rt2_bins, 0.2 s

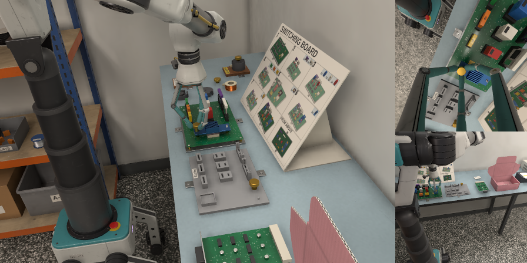R 442 -148 48, 0 0 -100, 100 -2 0, 19, tips 0 -16 199, 15 8 200, -13 9 199. Base. Camera 388 -1090 616, 5 84 -53, 99 -12 -9

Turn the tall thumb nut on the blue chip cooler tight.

0 128 128 128 128 128 44 249 128 128 128 128 128 127 127 127 128 128 128 128
